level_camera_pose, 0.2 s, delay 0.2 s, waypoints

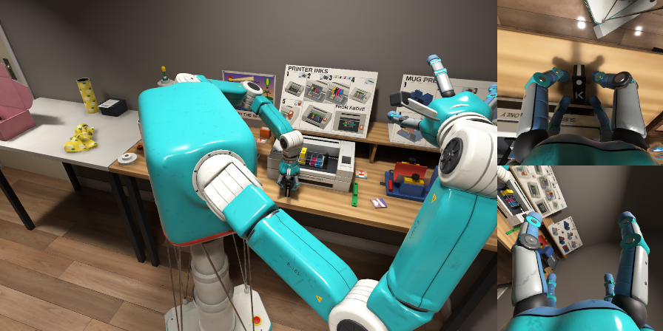R 314 209 461, 30 10 95, 88 -41 -24, 126, tips 0 -73 123, 72 0 123, 0 72 123, -72 0 123. L 154 793 967, 0 100 1, -82 1 -58, 46, tips 0 29 123, 30 0 123, 0 -30 123, -30 0 123. Base. Camera 1665, -1 58 81, 100 1 0
R579552365530510595588459476126t500500500i500500500m500500500r500500500 L539698492500600501418501442046t500500500i500500500m500500500r500500500 B500500500

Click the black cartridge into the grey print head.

R578552365530510595588459476126 L538699492500600501418501442013t500482495i476500491m500522492r522500492 B501500501
